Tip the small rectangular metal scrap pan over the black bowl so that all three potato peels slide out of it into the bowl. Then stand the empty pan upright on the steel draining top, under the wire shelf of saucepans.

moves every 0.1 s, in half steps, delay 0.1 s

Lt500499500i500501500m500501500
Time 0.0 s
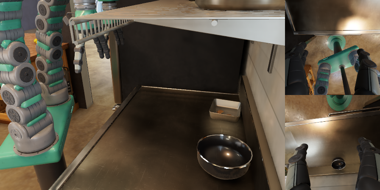C525 R459546416500600500535500594126t500425646i512574647m488574647e402481440 L465552494500600500465500406126t500575645i512426647m488426647e411489525

R498500493500502500500 L505510509497500498500t500494500i500506500m500506500
R494500482500506500500 L513526526493498492500t500488500i500512500m500512500
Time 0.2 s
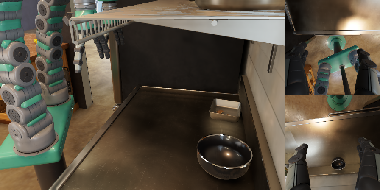C525 R459546416500600500535500594126t500425646i512574647m488574647e402481440 L465552494500600500465500406126t500574646i512427647m488427647e411489525

R486500469500510500500 L529544541490498487500t500489500i500511500m500511500
R481500459500514500500 L546558549486498482500t500491500i500511500m500511500
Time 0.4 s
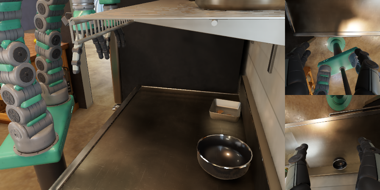C525 R457546412500600500539500592126t500425646i512574647m488574647e401481438 L468557499505600496465498406110t500564646i512437647m488437647e409489531

R479498458500516500500 L562564547485498480500t500493500i500511500m500511500
R480498461498516499500 L573560543483498479500t500494500i500511500m500511500
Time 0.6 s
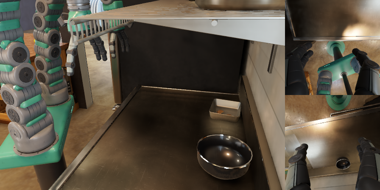C525 R456546409500600500543500590126t500425646i512574647m488574647e400481437 L473563502510599492466496406102t500561646i512442647m488442647e409489534

R482500468498512499500 L581558533485498480500t500494500i500511500m500511500
R484500475499508502500 L586552527485498480500t500494500i500511500m500511500
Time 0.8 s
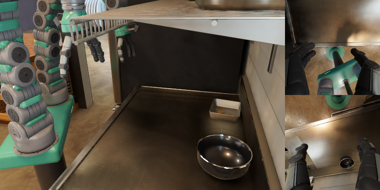C525 R454545405501600500548499588126t500425646i512574647m488574647e399481435 L481569506516598486466492406091t500557646i512449647m488449647e411492540

R490500484499506502500 L589552522486496482500t500493500i500511500m500511500
L593548518485496480500t500492500i500511500m500511500
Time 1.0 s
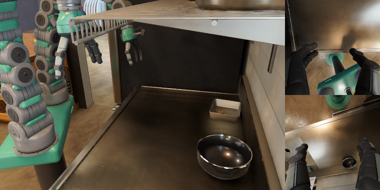C525 R452545403500600500550500586126t500425646i512574647m488574647e398481434 L490575509522596481466490406081t500553646i512455647m488455647e416495544

R500500500 L597546513488498480500t500491500i500512500m500512500
R500500500 L597544510486498482500t500491500i500512500m500512500
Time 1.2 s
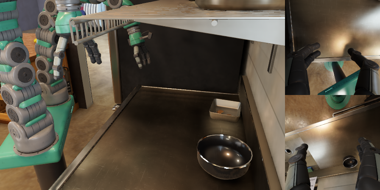C525 R452545402500600500551500586126t500425646i512574647m488574647e398481434 L500579510528593477467487407069t500548646i512462647m488462647e421498547

L596544507488498483500t500491500i500512500m500512500
L599542504486496482500t500491500i500512500m500512500e561550526
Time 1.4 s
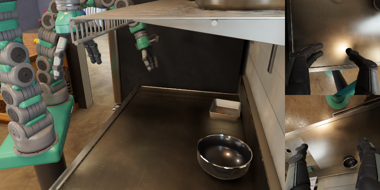C525 R452545402500600500551500586126t500425646i512574647m488574647e398481434 L510584511533590473466484407057t500543646i512469647m488469647e428503550

L598542501486496482500t500489500i500506500m500506500
L602540499486498482500t500488500i500505500m500505500
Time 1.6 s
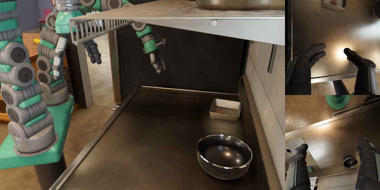C525 R452545402500600500551500586126t500425646i512574647m488574647e398481434 L521588511539587469466482408044t500537646i512476647m488476647e435508552

L601538498486498482500t500487500
L601540495486496482500t500496499i500505499m500505499
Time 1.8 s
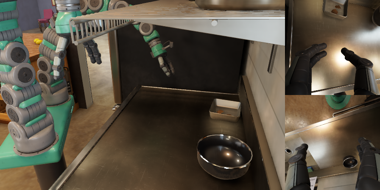C525 R452545402500600500551500586126t500425646i512574647m488574647e398481434 L532592511544583465465480408034t500529646i512478647m488478647e442514554

L597542493486496482500t500490496i500509497m500509497
L600538493486496479500t500497499i500501499m500501499
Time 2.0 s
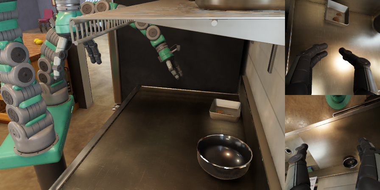C525 R452545402500600500551500586126t500425646i512574647m488574647e398481434 L542597510548579462465477409028t500525646i512481646m488481646e449520555

L599544491486496479500t500493498i500502499m500502499
L597542490485496480500t500501502i500495502m500495502
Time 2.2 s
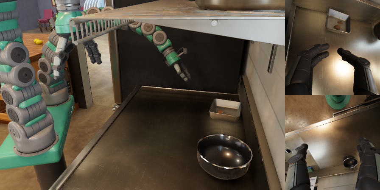C525 R452545402500600500551500586126t500425646i512574647m488574647e398481434 L553601509554573458464475410021t500521644i512483645m488483645e455528555

L593542489485496478500
L583542489485496478500i500497501m500497501
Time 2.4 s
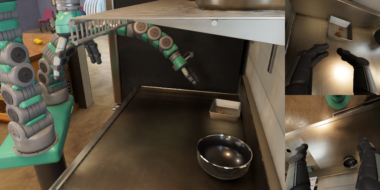C525 R452545402500600500551500586126t500425646i512574647m488574647e398481434 L563605508558567455463472411022t500520645i512481646m488481646e461537553

L566542491485496480500
L548530494488496483500
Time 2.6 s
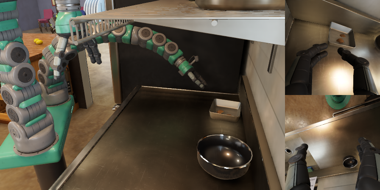C525 R452545402500600500551500586126t500425646i512574647m488574647e398481434 L572609507564558451462469413025t500522646i512480647m488480647e467551549

L528522497493496487500
hold
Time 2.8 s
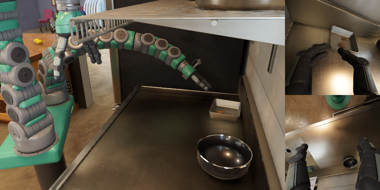C525 R452545402500600500551500586126t500425646i512574647m488574647e398481434 L576612506567555450461468413025t500522646i512480647m488480647e468555548

L501502498
hold
